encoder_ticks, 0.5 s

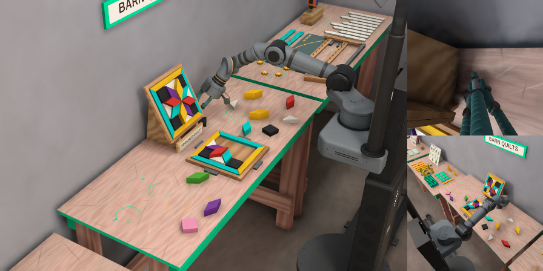R joints 41 -48 69 55 34 39 -82, 786 88 26, 40 44 -80, 73 -69 -1, 17. Torso joints 763. Base. Camera -423 1917 1377, 44 -70 -55, -85 -53 0
2511,1505,2838,2679,2432,2495,1114,17,763,0,0,2048

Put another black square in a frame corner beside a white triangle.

2658,1332,2790,2793,2520,2430,1066,17,763,0,0,2048
